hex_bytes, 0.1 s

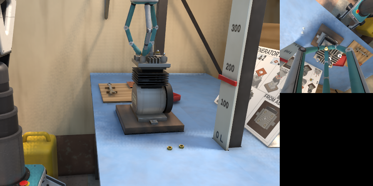R 16 106 824, 4 100 6, -27 -5 96, 12, tips 0 -12 200, 10 6 199, -11 6 200. Camera 1121, 1 29 96, 100 -5 0

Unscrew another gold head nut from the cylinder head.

8008008008097FF81DFFF80081C7EF7D17DB7E98327E67E9
